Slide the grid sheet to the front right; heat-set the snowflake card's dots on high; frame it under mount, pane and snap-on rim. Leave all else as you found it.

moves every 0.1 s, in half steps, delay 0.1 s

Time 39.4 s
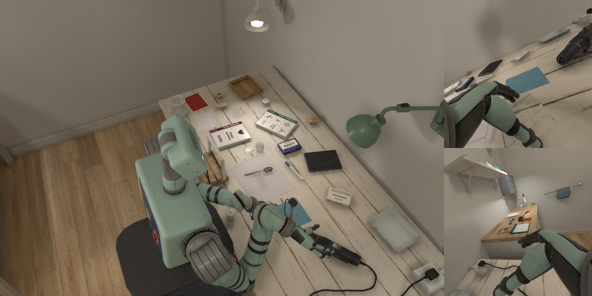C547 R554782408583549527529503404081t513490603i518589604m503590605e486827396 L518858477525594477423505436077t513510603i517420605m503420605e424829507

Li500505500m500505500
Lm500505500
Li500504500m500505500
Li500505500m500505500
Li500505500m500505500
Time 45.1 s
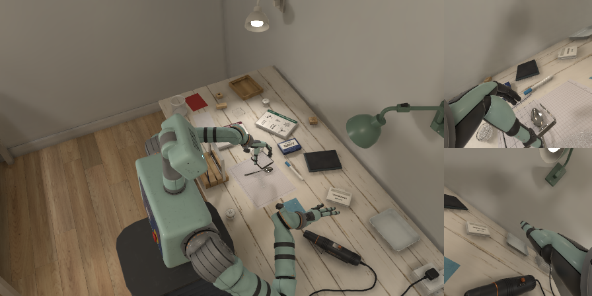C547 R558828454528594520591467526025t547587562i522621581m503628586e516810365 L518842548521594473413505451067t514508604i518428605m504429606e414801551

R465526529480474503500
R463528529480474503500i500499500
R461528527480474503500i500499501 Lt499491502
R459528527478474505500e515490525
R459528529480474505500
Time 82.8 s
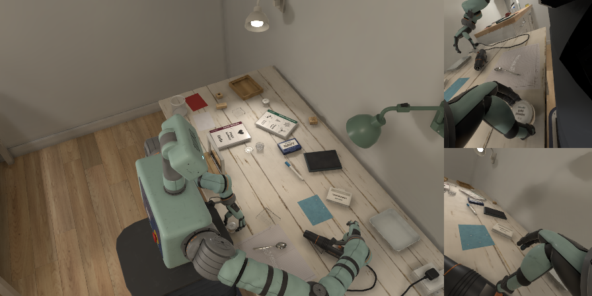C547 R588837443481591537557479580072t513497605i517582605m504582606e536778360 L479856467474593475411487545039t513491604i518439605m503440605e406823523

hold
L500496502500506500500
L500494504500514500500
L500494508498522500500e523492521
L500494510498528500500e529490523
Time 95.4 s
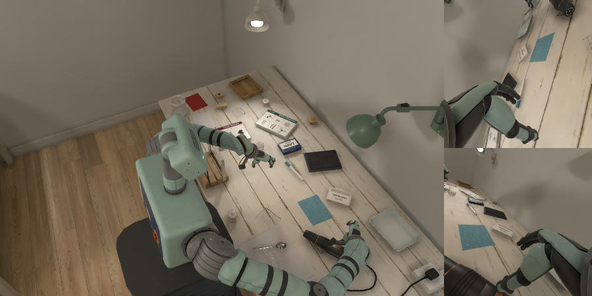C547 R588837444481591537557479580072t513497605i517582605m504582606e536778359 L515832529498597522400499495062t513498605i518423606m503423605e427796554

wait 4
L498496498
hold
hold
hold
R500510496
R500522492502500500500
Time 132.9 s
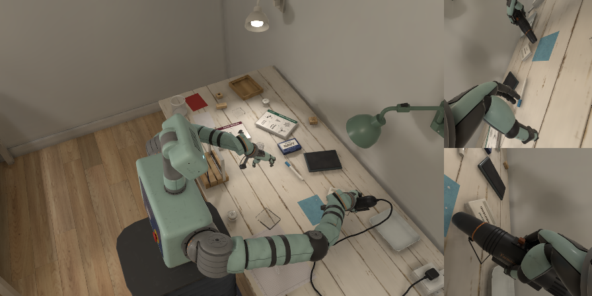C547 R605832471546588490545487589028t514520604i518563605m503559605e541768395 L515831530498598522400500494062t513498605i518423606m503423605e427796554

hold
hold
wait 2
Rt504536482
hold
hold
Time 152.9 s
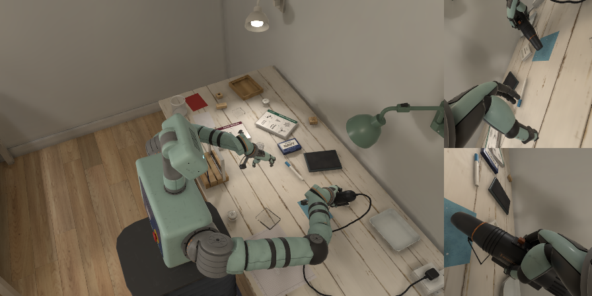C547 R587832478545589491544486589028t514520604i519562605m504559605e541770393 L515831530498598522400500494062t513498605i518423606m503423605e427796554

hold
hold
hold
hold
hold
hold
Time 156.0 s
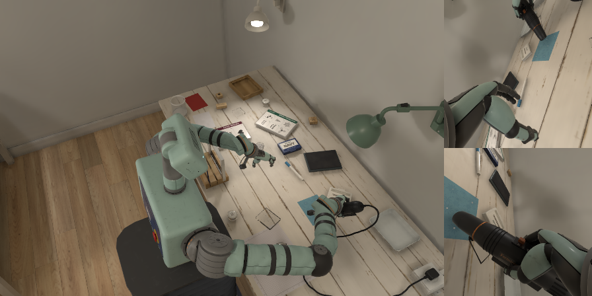C547 R591832466545589491545486588028t514520604i518562605m503559605e542768383 L515831530498598522400500494062t513498605i518423606m503423605e427796554

hold
R500494500
hold
R498494498
hold
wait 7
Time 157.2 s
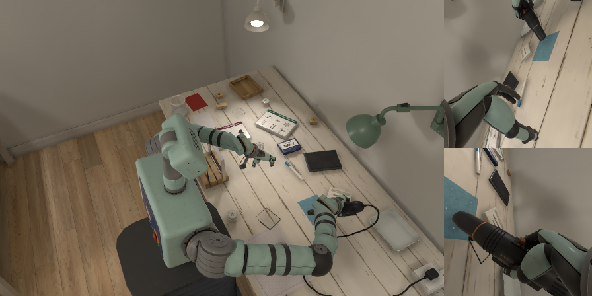C547 R592832466545589491545486588028t514520604i518562605m503559605e542768383 L515831530498598522400500494062t513498605i518423606m503423605e427796554

hold
hold
hold
hold
hold
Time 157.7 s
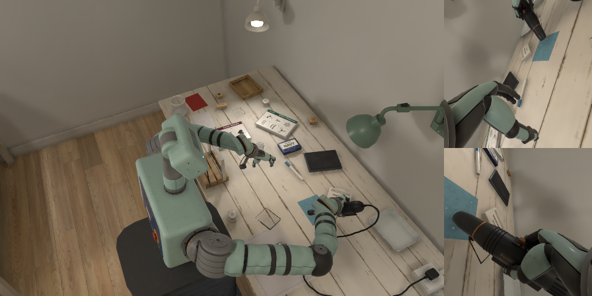C547 R592832466545589491545486588028t514520604i518562605m503559605e542768383 L515831530498598522400500494062t513498605i518423606m503423605e427796554

hold
hold
hold
hold
hold
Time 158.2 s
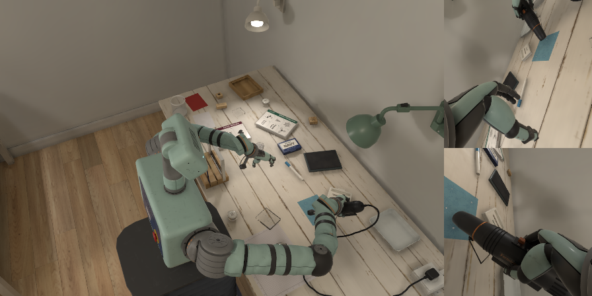C547 R592832466545589491545486588028t514520604i518562605m503559605e542768383 L515831530498598522400500494062t513498605i518423606m503423605e427796554

hold
hold
hold
hold
hold
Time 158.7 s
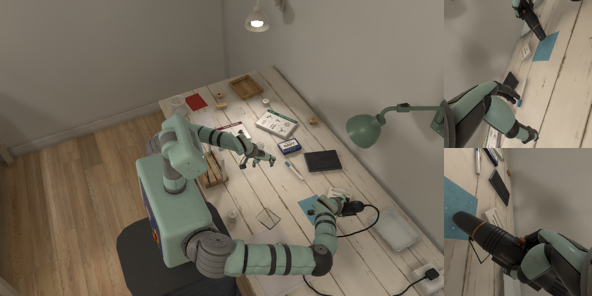C547 R592832466545589491545486588028t514520604i518562605m503559605e542768383 L515831530498598522400500494062t513498605i518423606m503423605e427796554

hold
hold
hold
hold
hold
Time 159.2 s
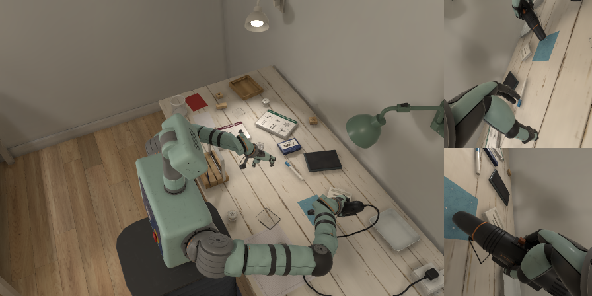C547 R592832466545589491545486588028t514520604i518562605m503559605e542768383 L515831530498598522400500494062t513498605i518423606m503423605e427796554

hold
hold
hold
hold
hold
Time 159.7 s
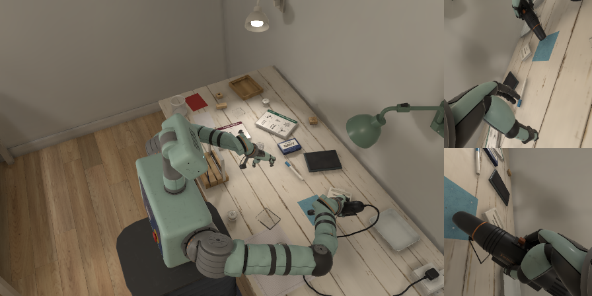C547 R592832466545589491545486588028t514520604i518562605m503559605e542768383 L515831530498598522400500494062t513498605i518423606m503423605e427796554

hold
hold
hold
hold
hold
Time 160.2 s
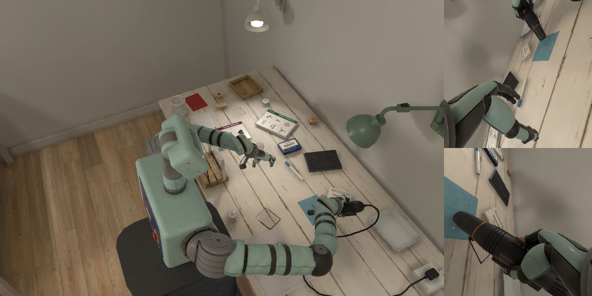C547 R592832466545589491545486588028t514520604i518562605m503559605e542768383 L515831530498598522400500494062t513498605i518423606m503423605e427796554

hold
hold
hold
hold
hold
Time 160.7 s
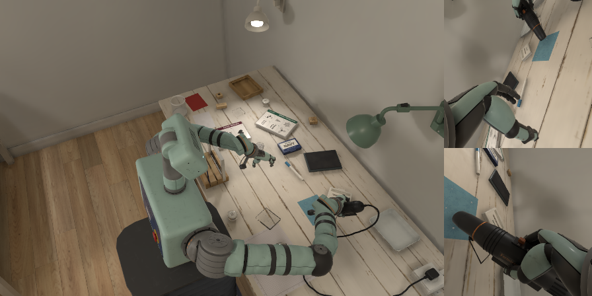C547 R592832466545589491545486588028t514520604i518562605m503559605e542768383 L515831530498598522400500494062t513498605i518423606m503423605e427796554

hold
hold
hold
hold
hold
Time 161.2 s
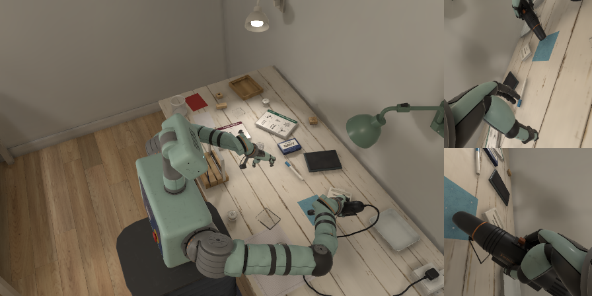C547 R592832466545589491545486588028t514520604i518562605m503559605e542768383 L515831530498598522400500494062t513498605i518423606m503423605e427796554

hold
hold
hold
hold
hold
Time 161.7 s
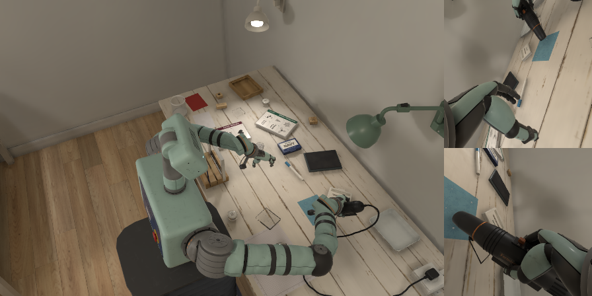C547 R592832466545589491545486588028t514520604i518562605m503559605e542768383 L515831530498598522400500494062t513498605i518423606m503423605e427796554

hold
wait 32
R496494486506500506500
R495492472512500514500
R495492458515500521500
R494494448519500527500
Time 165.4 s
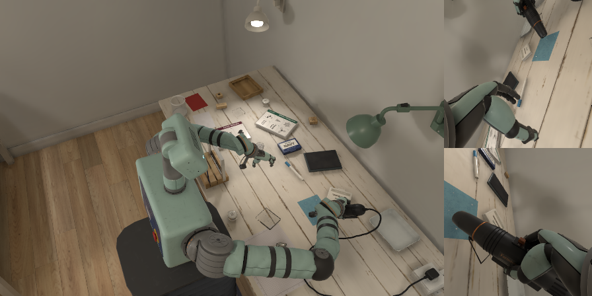C547 R591832461537593497546484587028t514520604i518562605m503559605e542767376 L515831530498598522400500494062t513498605i518423606m503423605e427796554

R492500446521500531500
R490506446521498531500
R488512450521498531500e499468470
R484520455521500531500e506450498
R483522463519500525500e514422547
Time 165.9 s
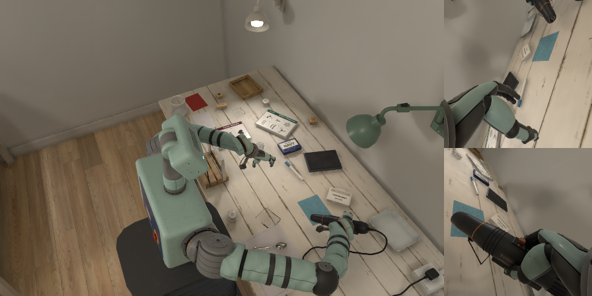C547 R587836448509598517550481585028t514520604i518562605m503559605e542759367 L515831529498598522400500494062t513498605i518423606m503423605e427796554

R493516468513502516500e512424564
R493512468511502516500e506458550
R487520468513502518500e503496526
R479534463515500525500e500526502
R477540463515500525500e500544494
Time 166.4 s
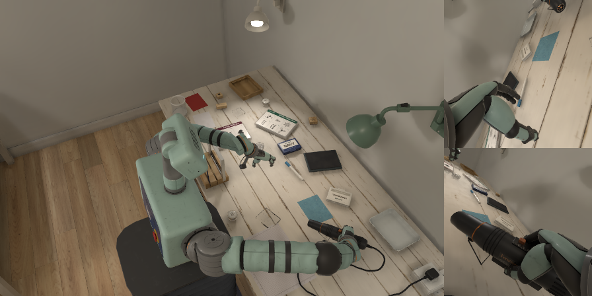C547 R584844440491595531555479581028t513520604i518562605m503559605e543751374 L515831530498598522400500494062t513498605i518423606m503423605e427796554

R483534471513500520500e498544492
R489518482510500512500e498532494
R492506492e498514496
R496496498
hold
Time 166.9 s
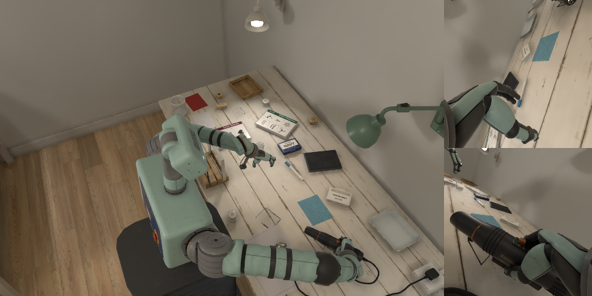C547 R581849435481591538557479580028t513520604i518562605m503559605e543758372 L515831529498598522400500494062t513498605i518423606m503423605e427796554

hold
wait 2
Rt505536483i499481495
hold
R498496500
R498510500
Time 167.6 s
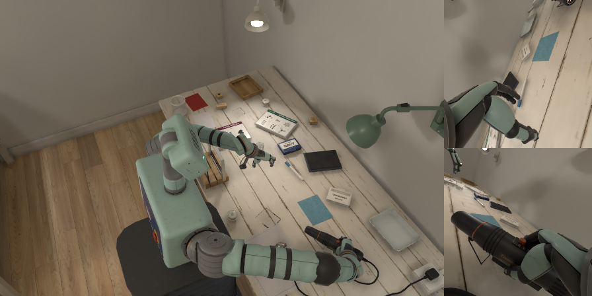C547 R581849436481591538557479580028t514520604i518562605m503559605e543758372 L515831529498598522400500494062t513498605i518423606m503423605e427796554

R498528500500500502500e498538508
R498530500e496540508
R498522498e498530508
R496510498
R498502498
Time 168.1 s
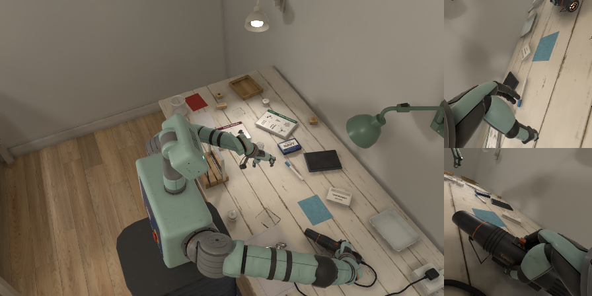C547 R581856436480591538557479580028t514520604i518562605m503559605e542765373 L515832529498598522400499494062t513498605i518423606m503423605e427796554

hold
hold
Rt503531487i499483496m500487496
Rt501514497i500493499m500495499
Rt500499500i501500500m501500500
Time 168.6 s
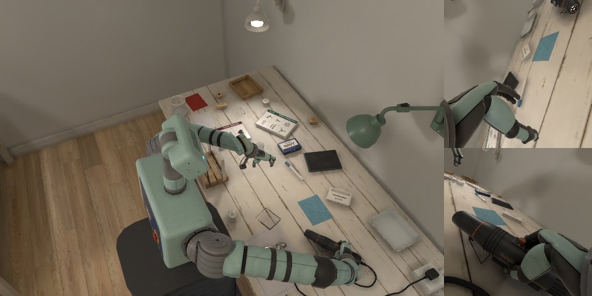C547 R581857436480591538557479580028t514520604i517562605m503559605e542766373 L515831529498598522400500494062t513498605i518423606m503423605e427796554

Ri501501500m500501500
Rt500500499i500502500m500502500
Rt501500500i500502500m500503500
Rt501497500i500504500m500505500
Rt500489500i500511500m500510500
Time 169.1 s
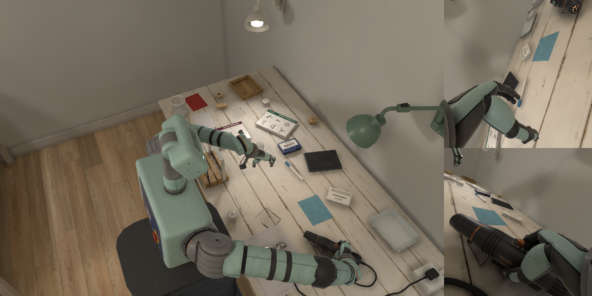C547 R581857436480591538557479580035t514516604i518566605m503562606e542765373 L515831529498598522400500494062t513498605i518423606m503423605e427796554

Rt499483499i500518499m500514499
Rt499482500i500518500m500516500
Rt499489500i500509500
Ri500501500
Ri500496500
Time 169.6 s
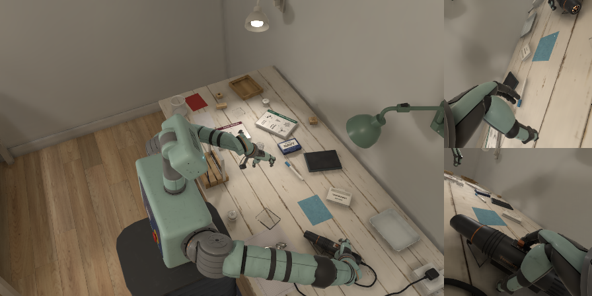C547 R581857436480591538557479580074t513496604i518586605m503581606e542765373 L515831529498598522400500494062t513498605i518423606m503423605e427796554

R496486500i500497500
R496470500e500484486
R498456500e501472482
R500446500t500501500
R502446508
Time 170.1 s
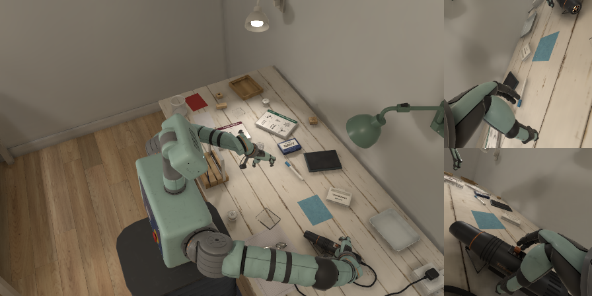C547 R581850436481591538557479579073t513496604i518582605m503582606e542759370 L515831529498597522400500494062t513498605i518423606m503423605e427796554

R505452516
R513460524
R515468531500502500500
R513476526
R507482518
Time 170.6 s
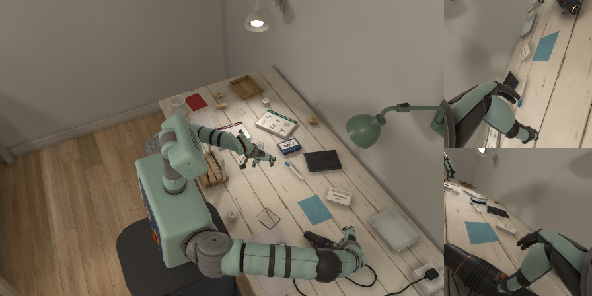C547 R584839442481591538558479579072t513497604i518582605m503582606e543752374 L515831529498598522400500494062t513498605i518423606m503423605e427796554

R504488510
hold
hold
R496510504
R496522510500498498500
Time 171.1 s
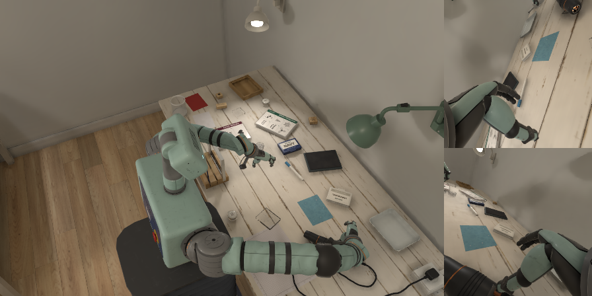C547 R586838444481591538558479579072t513497604i518582605m503582606e543753376 L515831529498598522400500494062t513498605i518423606m503423605e427796554

R498516508
R498504502500498500500
hold
hold
hold
